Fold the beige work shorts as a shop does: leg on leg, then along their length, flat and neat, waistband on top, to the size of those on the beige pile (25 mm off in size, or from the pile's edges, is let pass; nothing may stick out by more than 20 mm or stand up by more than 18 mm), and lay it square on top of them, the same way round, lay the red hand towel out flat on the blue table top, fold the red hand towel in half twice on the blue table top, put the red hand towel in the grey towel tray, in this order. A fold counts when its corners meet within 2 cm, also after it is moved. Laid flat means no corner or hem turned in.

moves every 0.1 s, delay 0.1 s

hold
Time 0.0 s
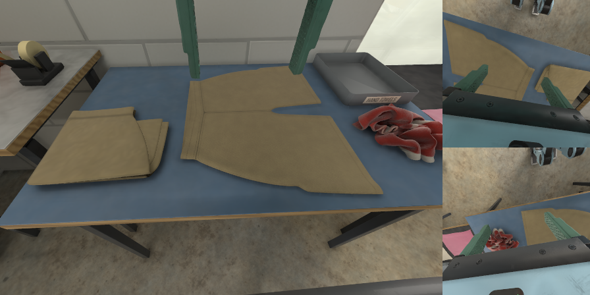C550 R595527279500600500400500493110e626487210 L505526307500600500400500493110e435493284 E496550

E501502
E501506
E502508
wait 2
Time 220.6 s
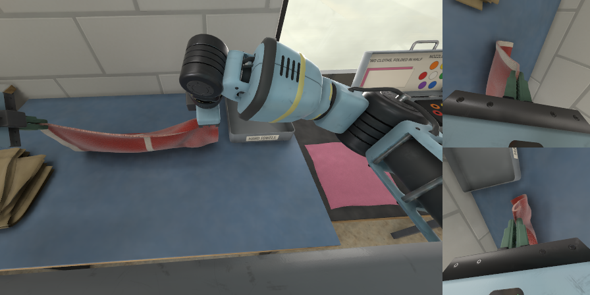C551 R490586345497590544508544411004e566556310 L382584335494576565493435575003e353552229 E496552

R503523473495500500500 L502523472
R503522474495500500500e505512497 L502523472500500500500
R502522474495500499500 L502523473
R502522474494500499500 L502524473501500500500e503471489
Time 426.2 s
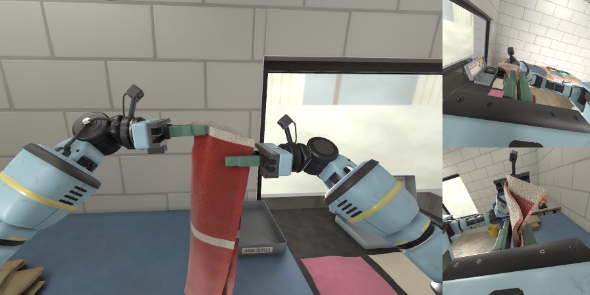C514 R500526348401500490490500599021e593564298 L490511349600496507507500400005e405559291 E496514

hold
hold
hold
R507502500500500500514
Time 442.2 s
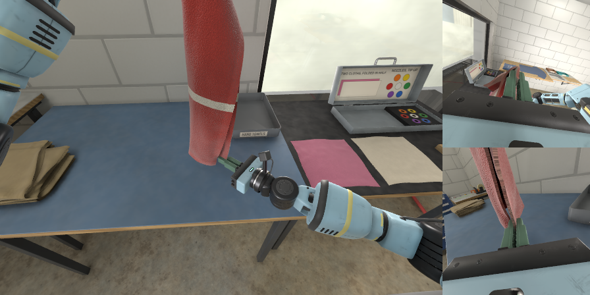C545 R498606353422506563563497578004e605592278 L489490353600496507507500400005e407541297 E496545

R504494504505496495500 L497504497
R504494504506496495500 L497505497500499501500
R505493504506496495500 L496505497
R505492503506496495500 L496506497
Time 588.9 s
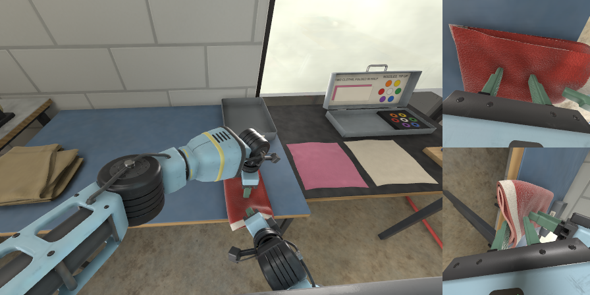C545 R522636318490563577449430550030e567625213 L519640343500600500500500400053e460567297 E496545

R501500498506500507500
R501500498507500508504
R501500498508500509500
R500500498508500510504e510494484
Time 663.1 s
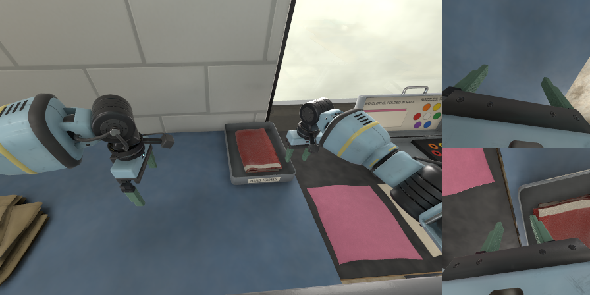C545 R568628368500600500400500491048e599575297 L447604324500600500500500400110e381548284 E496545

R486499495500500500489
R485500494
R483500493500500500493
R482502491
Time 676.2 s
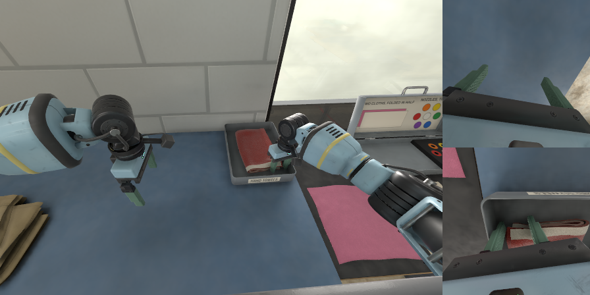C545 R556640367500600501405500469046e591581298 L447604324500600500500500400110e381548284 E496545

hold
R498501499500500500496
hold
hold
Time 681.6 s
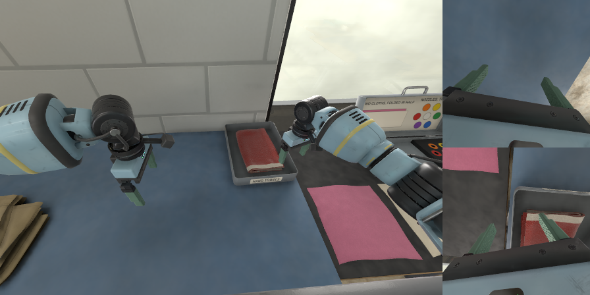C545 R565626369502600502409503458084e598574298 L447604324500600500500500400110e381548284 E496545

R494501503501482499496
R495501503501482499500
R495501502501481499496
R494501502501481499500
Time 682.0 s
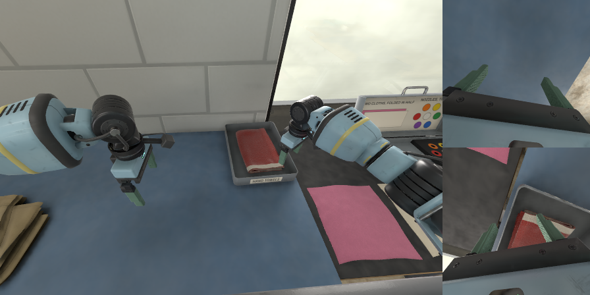C545 R563626370503600504424504435076e596573299 L447604324500600500500500400110e381548284 E496545

R494501502501481499496
R495501503501482500500
R496501503501483500497
R496503502501484499500
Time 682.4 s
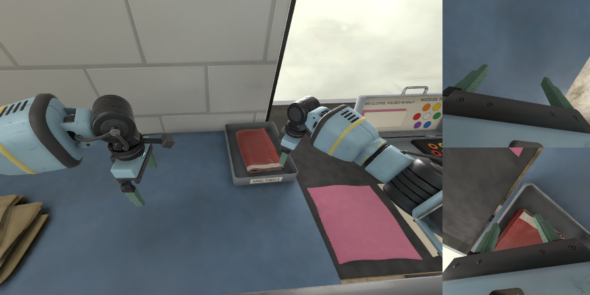C545 R561626371502600506445506417069e596573300 L447604324500600500500500400110e381548284 E496545

R496504502501484499500
R497507502501486499500
R498511501501488499500
R498517500501492499500
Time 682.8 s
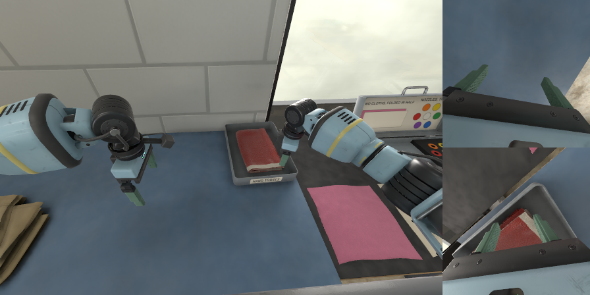C545 R559629372502600508465508407069e595573300 L447604324500600500500500400110e381548284 E496545

R499519500500496499500
R500513500
hold
R500500500
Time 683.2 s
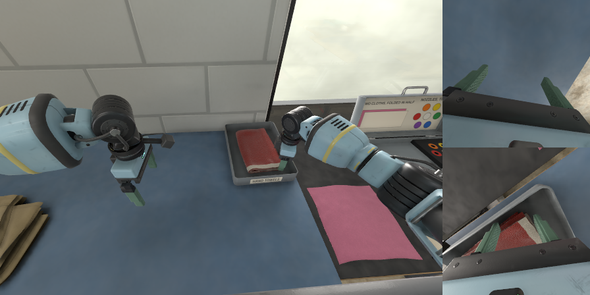C545 R559635372503600508471509405069e593575299 L447604324500600500500500400110e381548284 E496545

hold
R500501500
R499503501
R499505501
R499505500
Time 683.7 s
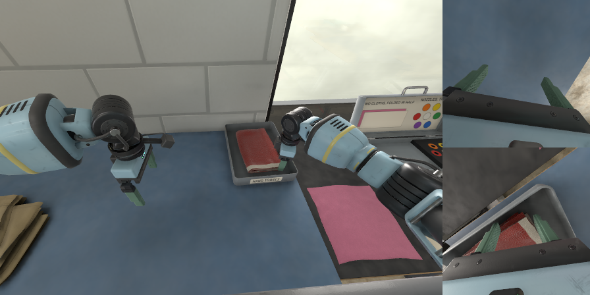C545 R559636372503600508470509405069e593576300 L447604324500600500500500400110e381548284 E496545

R500505500
R500506500
R500506500
R500505499
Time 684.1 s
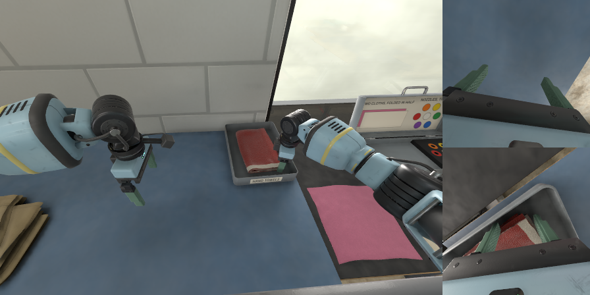C545 R559638372503600508470509405069e592577299 L447604324500600500500500400110e381548284 E496545

R500503500
R500503500
hold
R500502500500500500497
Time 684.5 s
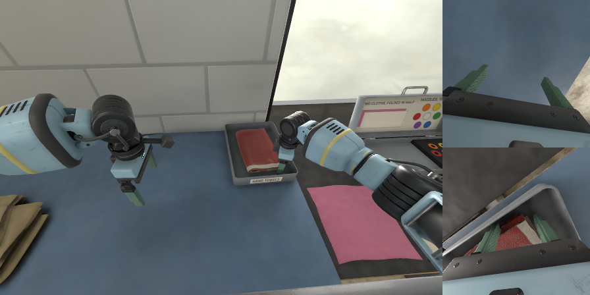C545 R558640372503600509470509405069e592577299 L447604324500600500500500400110e381548284 E496545

hold
R500502500
hold
hold
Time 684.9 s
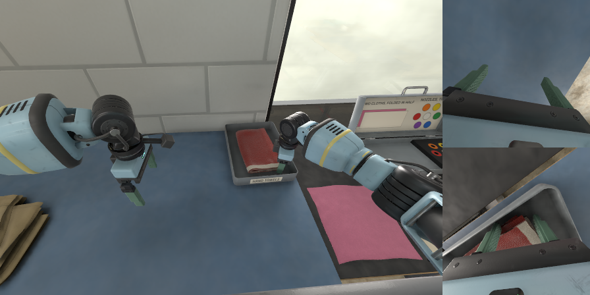C545 R558640372503600509470509405066e592578299 L447604324500600500500500400110e381548284 E496545

hold
R500500499
R500500499500500500495
R500501498
R499501498500500500495
R499500498
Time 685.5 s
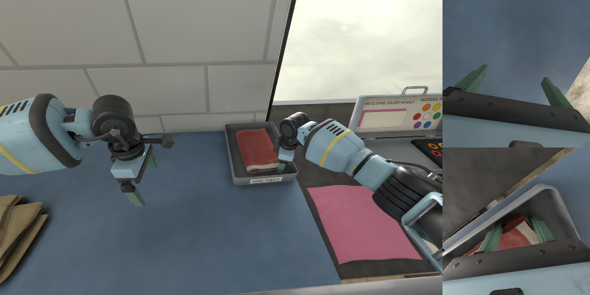C545 R558640372503600509470509405061e592578299 L447604324500600500500500400110e381548284 E496545

R499500498501500500496
hold
R500501499
R500501499
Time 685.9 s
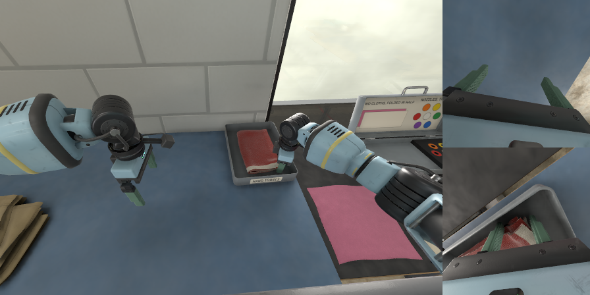C545 R558640371503599510470511405053e593578298 L447604324500600500500500400110e381548284 E496545

R500500499500500500495
R500500499
hold
hold
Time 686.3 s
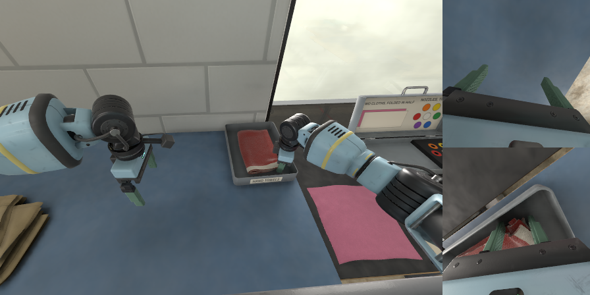C545 R558640371503599510470511405048e594578298 L447604324500600500500500400110e381548284 E496545

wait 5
R500501499499500500500
R499501498499500500505
R499500497499500500500
R499500497499500500505
R499501497
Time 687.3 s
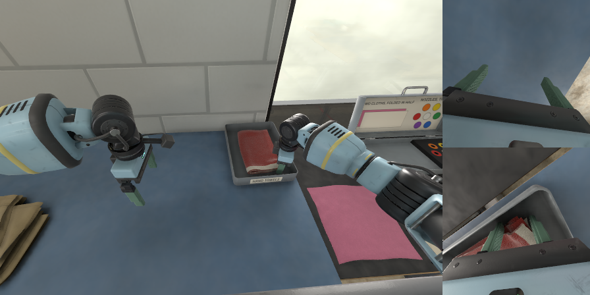C545 R558640370503600509470510405058e594578298 L447604324500600500500500400110e381548284 E496545

R499501497499500501505
R499500497498500501500
R500500498498500500505
hold
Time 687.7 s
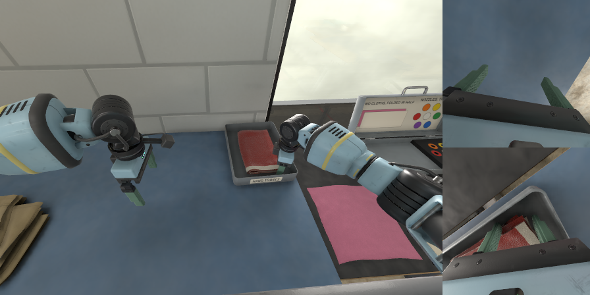C545 R557640369502600507470508405068e594578298 L447604324500600500500500400110e381548284 E496545

R500501499
hold
hold
hold
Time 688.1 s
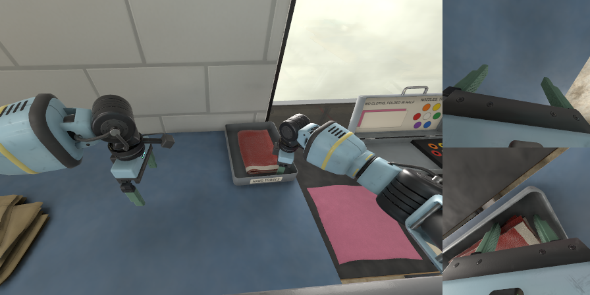C545 R557640368502600507470507405068e594578298 L447604324500600500500500400110e381548284 E496545

R500498500
R500495500
R500493501
R500492501e503493502
R500491501
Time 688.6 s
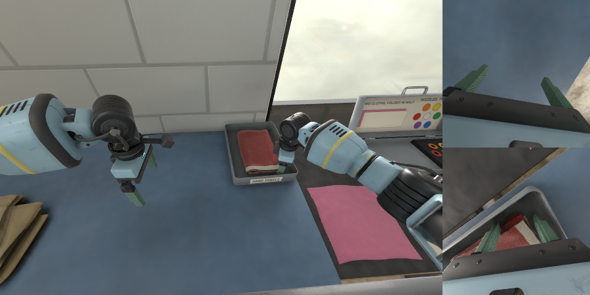C545 R557638368502600507470507405068e595577298 L447604324500600500500500400110e381548284 E496545

R500491501
R499493500
R500494501
hold
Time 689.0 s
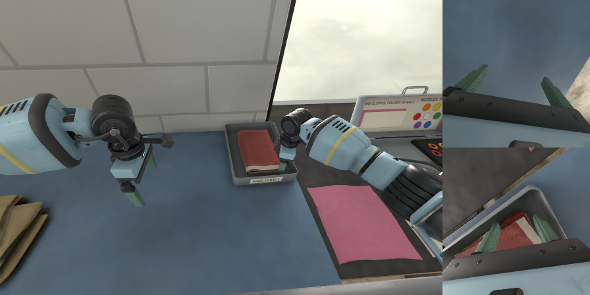C545 R557635369502600507470507405068e595575299 L447604324500600500500500400110e381548284 E496545

hold
hold
R500489499499503501500
R500479498499507501505
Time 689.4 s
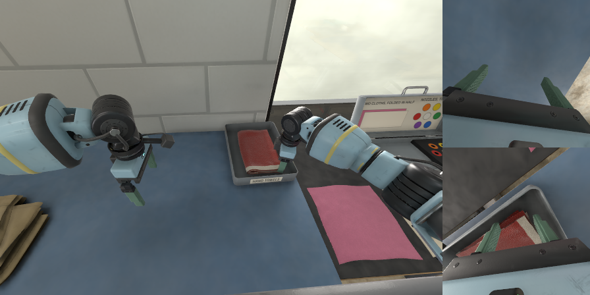C545 R557634369502600507470507405068e595575299 L447604324500600500500500400110e381548284 E496545

R501479497499511501500
R501486495499513501511
R501490494499514501500
R501492494499515501508
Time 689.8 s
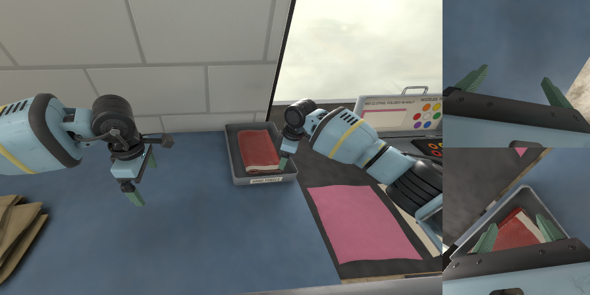C545 R558626367502600505455505411080e598573299 L447604324500600500500500400110e381548284 E496545

R501494493499517501500
R501495492499518501508
R501496491499517501500
R501496491499517501506
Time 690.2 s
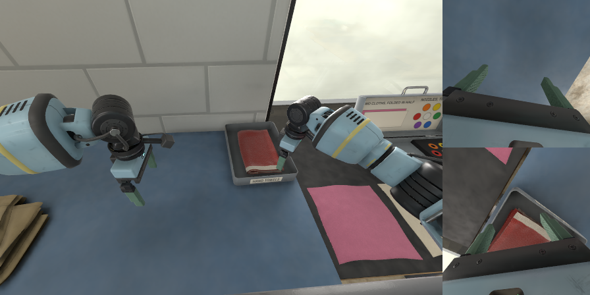C545 R558623364501600503436503423096e599573298 L447604324500600500500500400110e381548284 E496545

R501496491499517501500
R500496492499516501505
R501498492499515501500
R501498493499514500503
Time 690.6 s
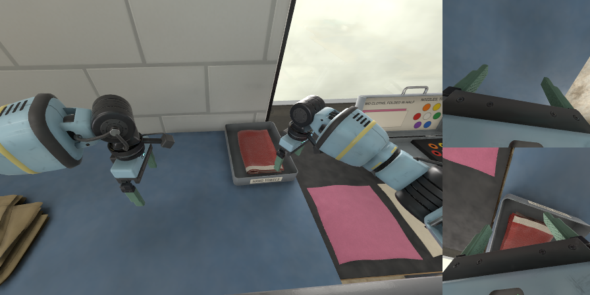C545 R558621360500600502418501443107e601575296 L447604324500600500500500400110e381548284 E496545

R501498494499511500500e504498498
R500499495499509501500
R500500497
hold
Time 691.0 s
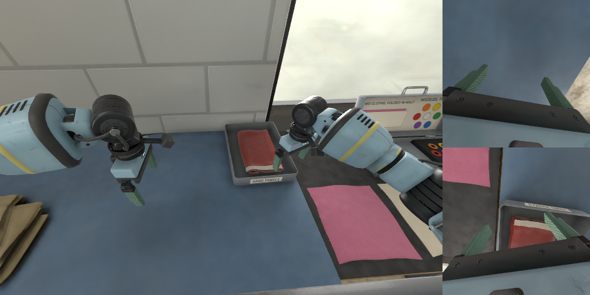C545 R559621358500600500410500457110e603575295 L447604324500600500500500400110e381548284 E496545

R500500500500500500500
hold
R500498499
R497492494502502500500
R495484488504504500500
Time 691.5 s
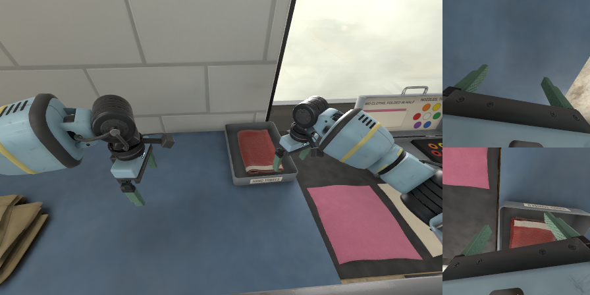C545 R558619357500600502409500459110e604575294 L447604324500600500500500400110e381548284 E496545

R493476483505506501500
R492471480506507501500
R492470479507507501500
R492471479506507502500
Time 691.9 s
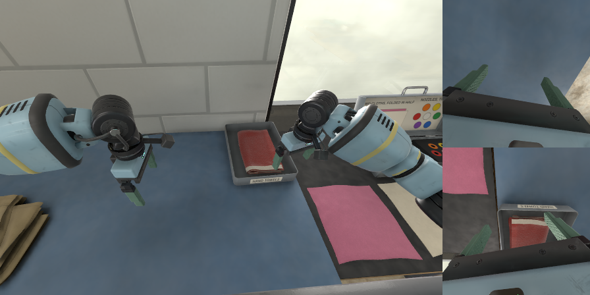C545 R555610350499600509406503466110e608574292 L447604324500600500500500400110e381548284 E496545

R492473481505506502500e511488497
R493479485504505501500e510483499
R497488492
R499496498501501500500
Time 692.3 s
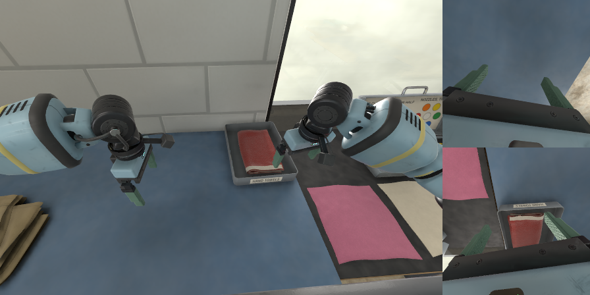C545 R553600342499599517403503475110e613569290 L447604324500600500500500400110e381548284 E496545

R500501500500500500500
hold
hold
hold
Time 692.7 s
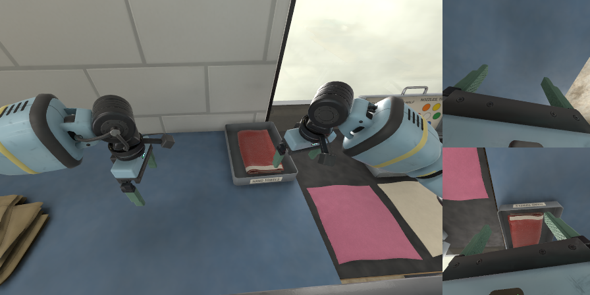C545 R553600342499599517403503475110e613569290 L447604324500600500500500400110e381548284 E496545

hold
hold
hold
hold
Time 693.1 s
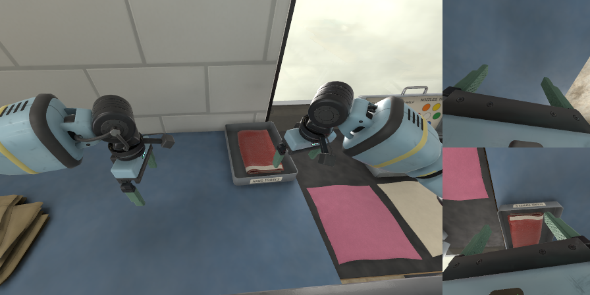C545 R553600342499599517403503475110e613569290 L447604324500600500500500400110e381548284 E496545

hold
hold
hold
hold
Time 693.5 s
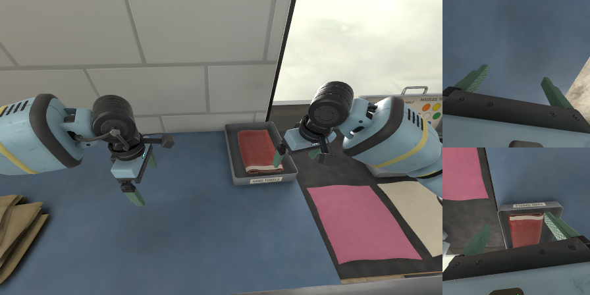C545 R553600342499599517403503475110e613569290 L447604324500600500500500400110e381548284 E496545

done
